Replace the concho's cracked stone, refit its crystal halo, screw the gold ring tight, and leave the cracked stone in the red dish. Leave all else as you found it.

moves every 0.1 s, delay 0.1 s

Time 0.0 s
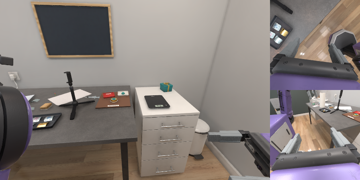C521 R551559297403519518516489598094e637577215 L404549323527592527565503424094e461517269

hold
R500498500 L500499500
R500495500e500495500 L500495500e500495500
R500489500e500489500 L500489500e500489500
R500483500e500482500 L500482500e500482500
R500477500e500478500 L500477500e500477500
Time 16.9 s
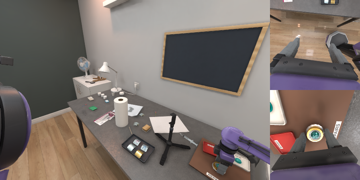C521 R614649349500600500441500419060e621576267 L404549323527592527565503424094e460517268

R500500499500568500500
R500499500500568500500e496489502
R500500500500568500500
R500500500500567500500e496492503
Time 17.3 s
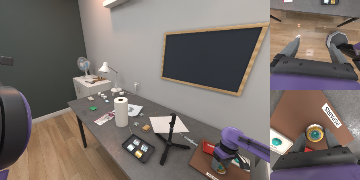C521 R614649348500600500401500488060e620573267 L404549323527592527565503424094e461517268

R500500500500567500500
R500500499500567500500
R500500500501568500500e495489503
R500500500500568500500
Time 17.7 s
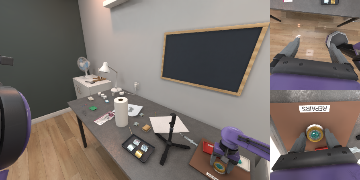C521 R614649348500600500423500564060e618569269 L404549323527592527565503424094e460517268

R500500500500568500500
R500499500500567500500e493489503
R500499500500567500500
R500499500501564500500
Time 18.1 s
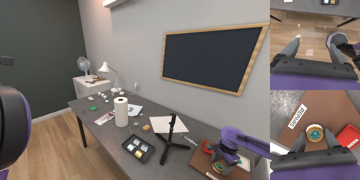C521 R615649348500600500495500600060e615565270 L404549323527592527565503424094e461517268

R500500500500545500500
R500500500500523500500
hold
hold
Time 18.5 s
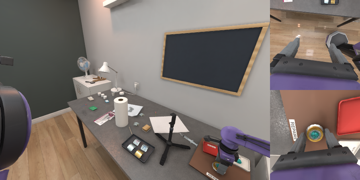C521 R615649349500600500552500586060e613562271 L404549323527592527565503424094e461517268

hold
R500499500500499500460
R500500500500500500460
R500500500500500500460
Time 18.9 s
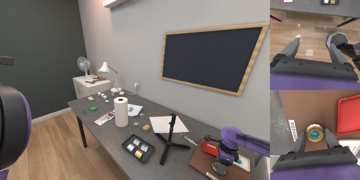C521 R614649349500600500552500585056e612562271 L404549323527592527565503424094e461517268

R500500500500500500490
R500500500500500500490
R500502500500500500490
R500503500500496500500
R500504500500477500500e506508496
R500504500500455500500e509512495
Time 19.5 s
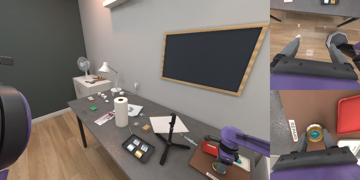C521 R615649349500600500552500586050e613562272 L404549323527592527565503424094e461517269

R500504500500439500500e511514493
R500504500500434500500e510514494
R500504500500433500500
R500504499500432501500
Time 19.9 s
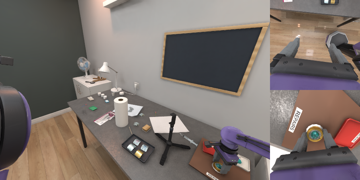C521 R615649349501600500493500600050e616566270 L404549323527592527565503424094e461517269

R500504499500432501500
R500504499500431500500e508514496
R500504499500432500500e508515495
R500504499499432500500e506515497
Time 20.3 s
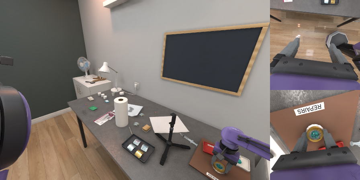C521 R615649349501600501422500563050e618569269 L404549323527592527565503424094e461517269

R500504499499432500500e504512498
R500504499499432500500e504512498
R500504499499431500500e504513497
R500504499499431500500
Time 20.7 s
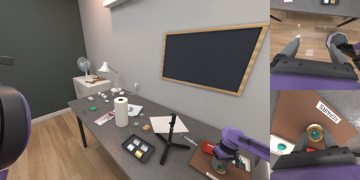C521 R615649349500600501401500486050e620573267 L404549323527592527565503424094e461517268

R500504499500432500500
R500504499500432500500
R500504499500432500500e503511498
R500504500500432499500e502511500
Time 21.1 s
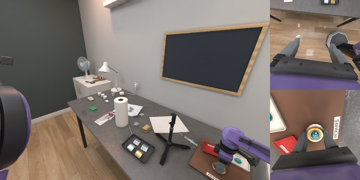C521 R615649349500600501442500418050e621576267 L404549323527592527565503424094e461517268

R500504500500432499500e502511499
R500504500500432500500e502511498
R500504500500432500500e502511499
R500504500500431500500e502510499
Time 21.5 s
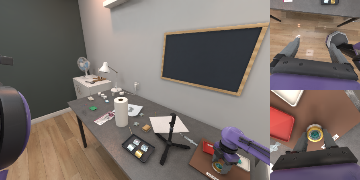C521 R615649349500600500520500402050e622579267 L404549323527592527565503424094e461517269

R500504499500431500500e503510498
R500504500500432500500e501509498
R500505500500432500500e501509498
R500504500499436500500e500509499 Le499500499
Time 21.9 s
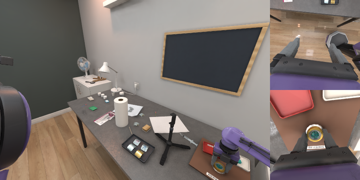C521 R614649349500600501586500448050e622583266 L404549323527592527565503424094e461517269

R500502500499454500500
R500500500
R500500500500492500500
hold
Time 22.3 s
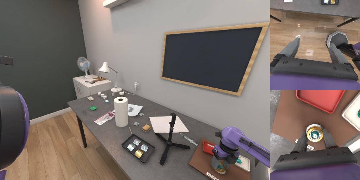C521 R614649349500600500600500505050e622584266 L404549323527592527565503424094e460517268

hold
hold
R500500500500503500510
R500500500500510500500
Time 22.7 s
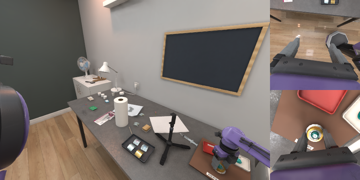C521 R614649349500600500600500507050e622584265 L404549323527592527565503424094e460517268

R500500500500528500500
R500500500500547500500
R500500499500561500500e500494501
R500499500500566500500
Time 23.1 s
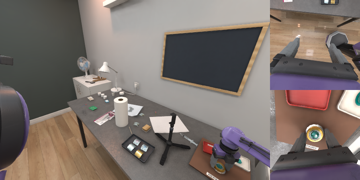C521 R614649349500600500595500469060e622583266 L404549323527592527565503424094e460517268

R500500499500567500500
R500500500500567500500e499494502
R500500500500566500500
R500500500500566500500
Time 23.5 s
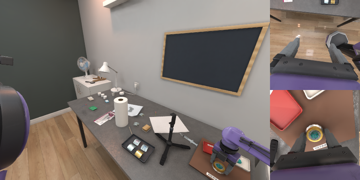C521 R614649348500600500543500410060e622581266 L404549323527592527565503424094e460517268

R500499500500567500500
R500500500500567500500e498491501
R500500500500567500500
R500500500500566500500
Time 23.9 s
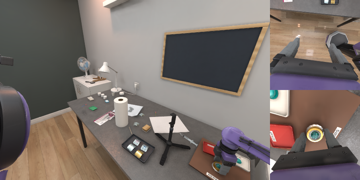C521 R615649349500600500464500407060e621577266 L404549323527592527565503424094e461517268

R500500500500566500500e497491502
R500499500500566500500
R500500499500567500500e497492503
R500500500500567500500
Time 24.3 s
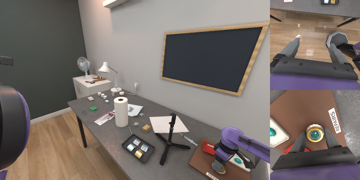C521 R614649349500600500408500461060e620574267 L404549323527592527565503424094e460517268

R500500500500567501500e497492501
R500500500500567500500
R500499500500567500500
R500499500500566500500e495490503
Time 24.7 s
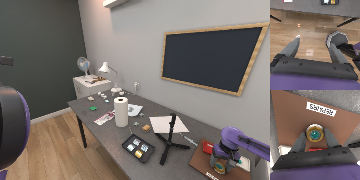C521 R614649348500600500408500540060e619571268 L404549323527592527565503424094e460517268

R500499500500566500500
R500500500500566500500
R500500500500567500500e493489504
R500500500501567500500
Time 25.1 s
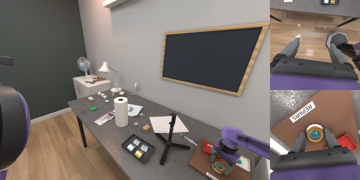C521 R614649349500600500466500594060e616567269 L404549323527592527565503424094e460517268

R500500499500567500500
R500500500500563500500e492490504
R500500500500544500500
hold
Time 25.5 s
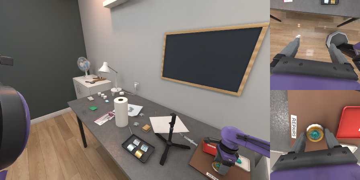C521 R614649349500600500542500591060e614563271 L404549323527592527565503424094e460517268

hold
R500500500500501500500
hold
hold
R500500500500500500460
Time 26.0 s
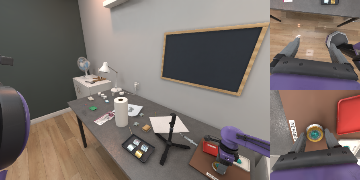C521 R614649349500600500553500585060e613562271 L404549323527592527565503424094e460517268

R500500500500500500460
R500500499500500500460
R500500499500500500490
R500500500500500500490
R500501500500500500490
R500503500500496500500
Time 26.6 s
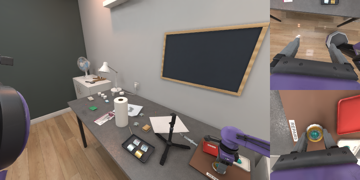C521 R614649348500600500553500585050e613562271 L404549323527592527565503424094e460517268

R500503500500477500500
R500504500500455500500
R500504500500439500500e510514495
R500504500500433500500
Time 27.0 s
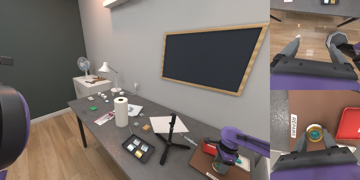C521 R615649349500600500523500597050e614563271 L404549323527592527565503424094e461517268

R500504500500432500500
R500504500500432500500
R500504499500432500500e508514497
R500504499500431500500e509515494
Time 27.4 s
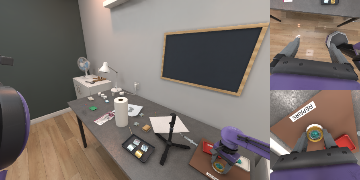C521 R615649349501600500445500583050e617567269 L404549323527592527565503424094e461517268

R500504499499431500500e507515496
R500504499499432500500e505513498
R500504499499432500500e504512499
R500504499499432500500e504512498
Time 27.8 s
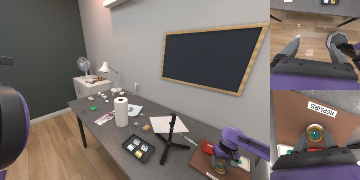C521 R615649349500600501401500516050e619571268 L404549323527592527565503424094e461517268

R500504499499431500500e504513497
R500504499499431500500
R500504499500432500500
R500504499500432500500
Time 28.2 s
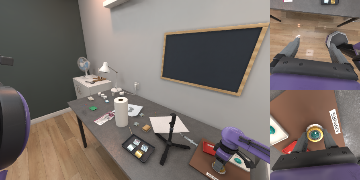C521 R614649349500600500421500439050e621575267 L404549323527592527565503424094e461517268

R501504499500432499500e503510498
R501504500500431499500e502512500
R501504500500431499500e502512499
R501504500500432500500e502511498
